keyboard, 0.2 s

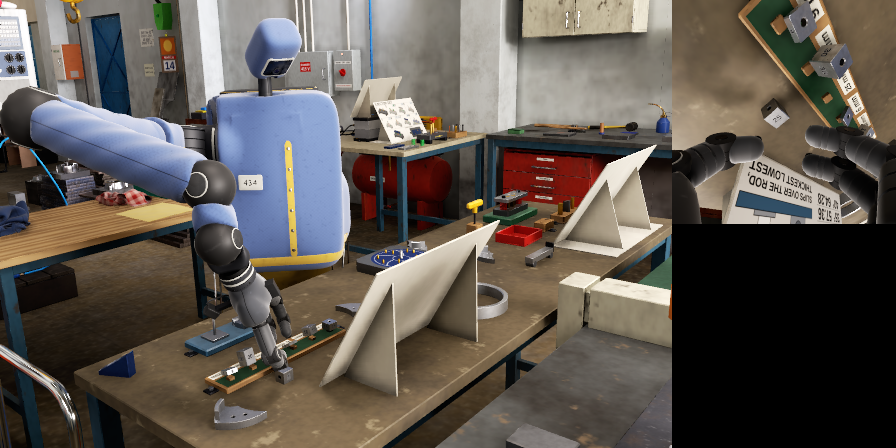R -124 530 1120, 31 89 33, -11 -31 94, 37, tips 0 -31 158, 15 29 160, -15 29 160. Base. Camera 1460, -1 25 97, 100 4 0

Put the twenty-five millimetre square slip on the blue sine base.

> a1 r2 s1 i1 q9 l9
